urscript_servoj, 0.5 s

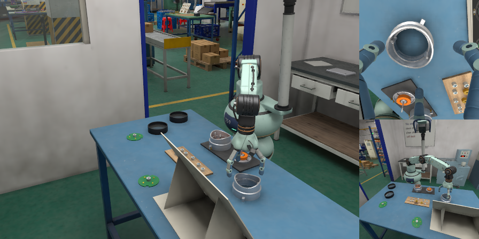R joints -50 66 35 -4 76 104, 446 537 110, -1 0 -100, 60 -80 0, 119, tips 0 -68 147, 58 34 147, -59 34 147. Torso joints 312. Base. Camera 1142 1334 749, -44 -81 -39, -88 48 0
servoj([-0.8697, 1.1470, 0.6182, -0.0615, 1.3263, 1.8090])
rq_move(41)
set_thumb([0.000, -0.068, 0.147])
set_index([0.058, 0.034, 0.147])
set_middle([-0.059, 0.034, 0.147])
set_torso([0.312])
set_base([0.000, 0.000, 0.0000])

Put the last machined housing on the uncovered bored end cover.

set_base([-0.014, 0.028, -0.0009])
